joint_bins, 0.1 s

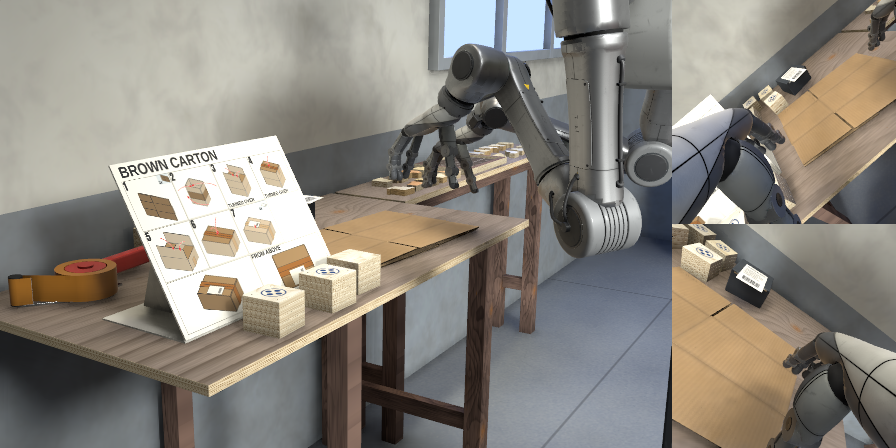R joints 8 17 -26 113 0 -80 32, 561 -201 115, 0 0 -100, 100 0 0, 104, tips 9 -10 133, 25 112 135, 7 113 135, -11 113 131. L joints -9 0 -34 142 -21 -98 18, 394 138 203, 1 -2 -100, -100 4 -1, 104, tips 9 10 133, 25 -112 135, 7 -113 135, -11 -113 131. Torso joints 840. Base. Camera -459 1428 485, 62 -75 -24, -77 -64 0

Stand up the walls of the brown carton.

128 128 128 128 128 128 128 255 128 128 128 128 128 128 128 128 128 128 128 128 138 134 118 119 133 131 140 255 128 128 128 128 128 128 128 128 128 128 128 128 128 128 128 128
